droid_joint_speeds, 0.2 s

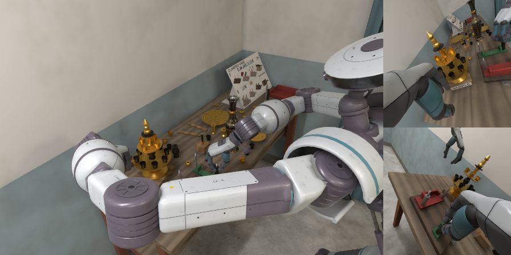R joints 92 29 -85 124 37 -72 54, 563 130 117, 6 2 -100, 73 68 6, 7, tips 22 45 153, 30 71 154, 5 73 154. L joints -42 111 54 84 129 -51 -53, 745 500 203, 0 0 -100, -64 76 0, 43, tips 21 -26 153, 30 -89 155, 5 -90 155. Torso joints 462. Base. Camera -140 765 983, 67 -49 -56, -62 -78 -7

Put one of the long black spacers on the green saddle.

[0.00, 0.00, 0.00, -0.01, 0.00, 0.01, -0.01, 1.00, -0.003, -0.027, 0.009, 0.001, 0.012, 0.003, -0.001, 0.016, 0.005, 0.00, 0.00, 0.00, 0.00, 0.00, 0.00, 0.00, 0.64, 0.000, 0.000, 0.000, 0.000, 0.000, 0.000, 0.000, 0.000, 0.000, 0.000, 0.000, 0.000, 0.00]
